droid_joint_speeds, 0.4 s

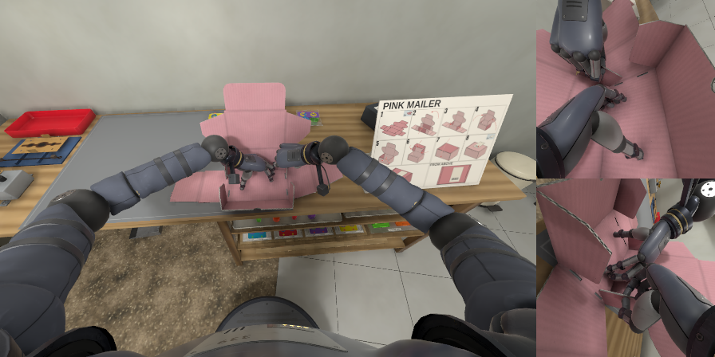R joints 44 35 -53 100 55 -52 -49, 586 -78 64, 58 -3 -82, 5 100 0, 0, tips 17 37 106, 19 51 108, 6 44 63, -10 42 56, -22 42 51. L joints 58 29 -73 87 74 -52 -19, 548 24 15, 2 -1 -100, -36 93 -2, 95, tips 13 9 124, 21 -99 126, 4 -104 124, -12 -101 121, -28 -99 105. Torso joints 636. Base. Head -2 52. Camera 122 -2 581, 62 -2 -79, -3 -100 0

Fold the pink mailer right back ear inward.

[-0.11, 0.05, -0.01, 0.11, -0.15, 0.09, 0.06, 1.00, 0.000, 0.000, 0.000, 0.000, 0.000, 0.000, 0.000, 0.000, 0.000, 0.000, 0.000, 0.000, 0.000, 0.000, 0.000, 0.00, 0.00, 0.00, 0.00, 0.00, 0.00, 0.00, 0.16, 0.000, 0.000, 0.000, 0.000, 0.000, 0.000, 0.000, 0.000, 0.000, 0.000, 0.000, 0.000, 0.000, 0.000, 0.000, 0.000, 0.000, 0.000, 0.000, 0.00, 0.00]
